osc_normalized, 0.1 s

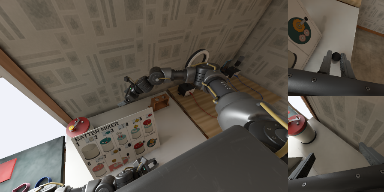R 598 -89 223, 42 59 -69, 81 -58 0, 110. L 204 -136 51, 14 -80 -58, -99 -17 0, 21. Base. Camera 122 -32 741, 62 -27 -74, -41 -91 0

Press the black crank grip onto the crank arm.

[0.000, 0.000, 0.000, 0.000, 0.000, 0.000, -1.00, 0.057, 0.045, 0.116, -0.009, 0.012, 0.015, 1.00, 0.000, 0.000, 0.000]
